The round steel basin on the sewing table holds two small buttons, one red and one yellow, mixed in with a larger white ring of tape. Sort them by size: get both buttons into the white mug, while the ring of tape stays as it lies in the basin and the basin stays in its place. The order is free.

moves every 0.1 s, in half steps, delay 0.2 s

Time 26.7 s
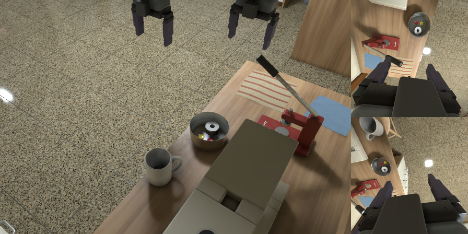C546 R484610436500600500418500558094e477561526 L552607426500600500418500558094e590558508

hold
B505498500
B516492500
B529485500
B540480500
B543478500
B540480500
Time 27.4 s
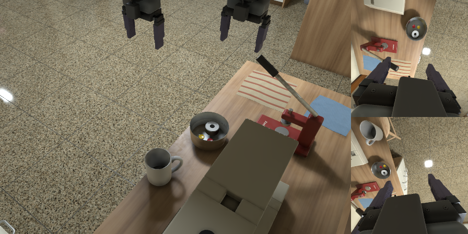C546 R473610430500600500418500558094e465561520 L541607421500600500418500558094e579558502

B530485500
B515492500
hold
hold
hold
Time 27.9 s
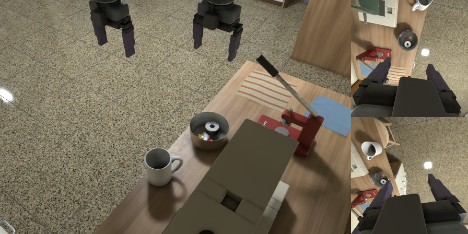C546 R459609422500600500418500558094e452561512 L527607413500600500418500558094e566558495

hold
hold
hold
R500504500 L500504500
R500516500e500516500 L500516500e500516500
R500530500e500532500 L500530500e500532500
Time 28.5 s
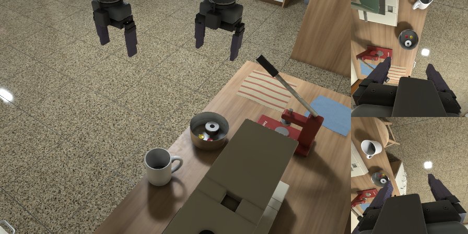C546 R460610423500600500418500558094e452561513 L528607414500600500418500558094e566558495

R499540502e500540500 L500540500e500540500
R500548500e500540500 L500548500e500540500
R500550500e500540500 L500550500e500540500
R500544500e500540500 L500542500e500540500
R500538500e500540500 L500538500e500540500
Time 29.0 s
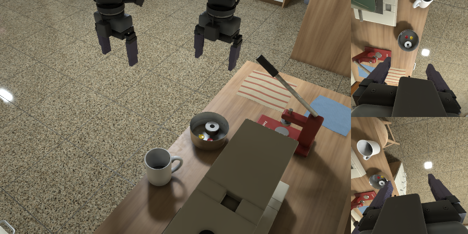C546 R460620423500600500418500558094e452571513 L528618414500600500418500558094e566568495

R500538500e500540500 L500540500e500540500
R500538500e500540500 L500540500e500540500
R500538500e500540500 L500538500e500540500
R500538500e500540500 L500536500e500540500
R500538500e500540500 L500538500e500540500
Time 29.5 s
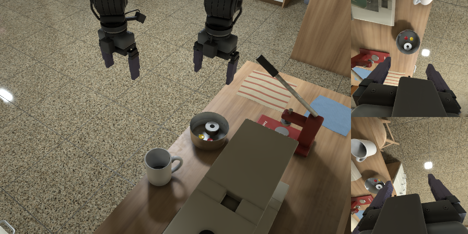C546 R460631423500600500418500558094e452580513 L528628414500600500418500558094e566577495

R500532500e500540500 L500532500e500540500
R500520500e501532498 L500520500e500532500
hold
hold
hold
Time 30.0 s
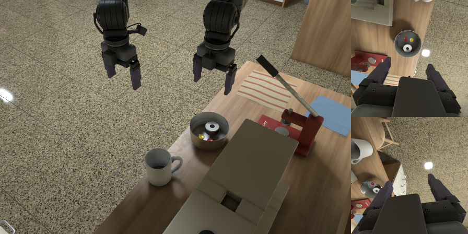C546 R460640423500600500418500558094e452591513 L528637414500600500418500558094e566588495

hold
hold
L493520496500510500460
L487540490500522500460
L485544489500530500460
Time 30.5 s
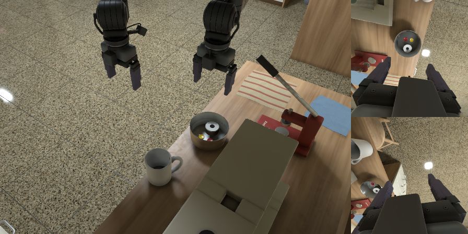C546 R460640423500600500418500558094e452591513 L528638413500600500419500559094e566588495

L489544491500534500500
L490542494500534500500
L490540494500534500460
L492538493500534500460
L494538494499534502473
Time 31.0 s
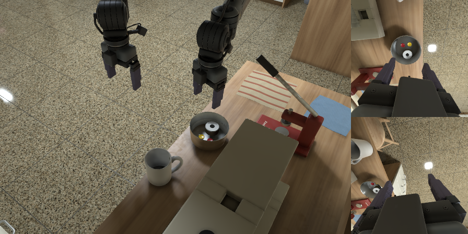C546 R460640423500600500418500558094e452591513 L524650411500600501440500580064e564589493

L495540497499534502500
L495540497500534500500
L496544495500534500500
L495548497500534500500
L497548498500526500500
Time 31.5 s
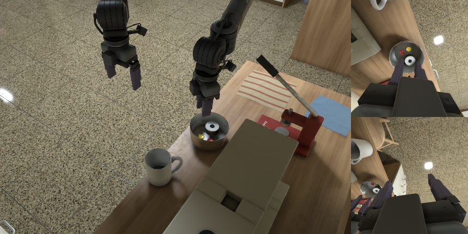C546 R460640423500600500418500558094e452591513 L522661410500600500470500595030e563590489

L499544497500516500500
L500526500499508502500
hold
L501502503500500500500
hold
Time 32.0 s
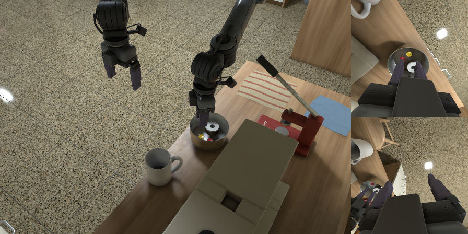C546 R460640423500600500418500558094e452591513 L522671410500600500487500599030e565591485

L498502499
L499518497
L501538498
L501558498
L499570497
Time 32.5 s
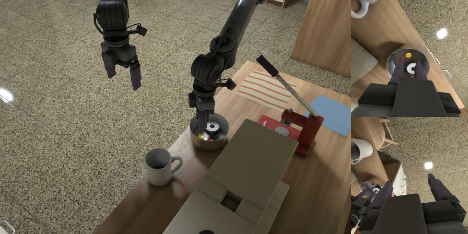C546 R460640423500600500418500558094e452591513 L522676409500600500487500599030e565591483

L499562497
L500550500
L501534503
L500520500
L498510499
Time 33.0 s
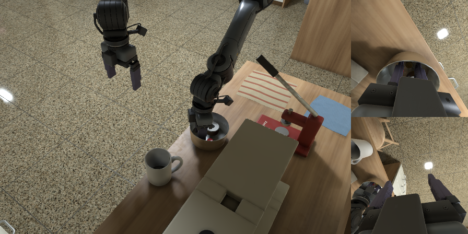C546 R460640423500600500418500558094e452591513 L522691409500600500487500599030e565593476

L500504500
hold
hold
L500502500500500500486
L500500500
L500498500
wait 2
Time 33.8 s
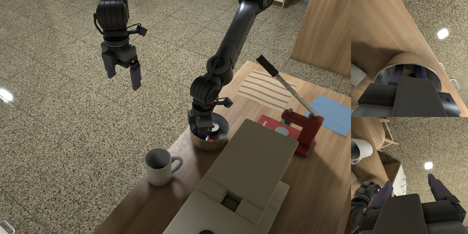C546 R460640423500600500418500558094e452591513 L522692409500600500487500599030e565593475

L499500502
L499500502500500500495
hold
hold
L500478500
L500450500
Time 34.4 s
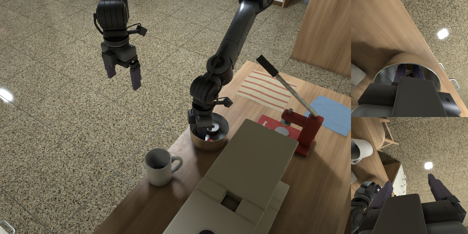C546 R460640423500600500418500558094e452591513 L522692409500600500487500599020e565593475

L500426500
L499410497500498500500
L492404489500492500500
L482408479501486498500
L464426462501482498500
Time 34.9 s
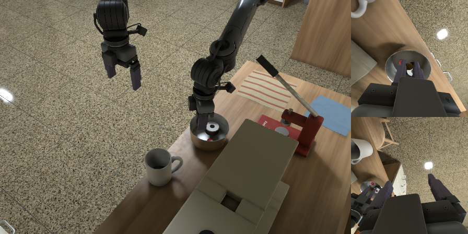C546 R460640423500600500418500558094e452591513 L521673409500600500486500599020e566591482

L450446442500478500500
L438474431500474500500
L434498426500474500500
L433508423500474500500
L435510424500476500500
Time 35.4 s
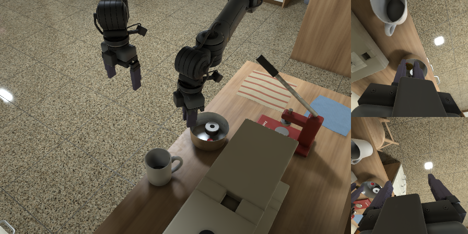C546 R460640423500600500418500558094e452591513 L509659395500600500466500594020e556594474

L434510426499478502500
L436510430499480502500
L449508444500486500500
L465504460498492499500
L484502480
